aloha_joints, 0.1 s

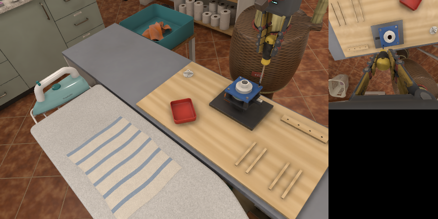R joints -3 -6 23 99 0 63 -149, 504 24 290, 0 0 -100, -48 -88 0, 31. Torso joints 243. Camera 1192 33 747, -56 -35 -75, -41 90 -12
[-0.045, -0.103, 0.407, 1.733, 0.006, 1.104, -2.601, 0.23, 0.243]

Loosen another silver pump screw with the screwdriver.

[-0.045, -0.106, 0.400, 1.727, 0.005, 1.121, -2.618, 0.16, 0.243]
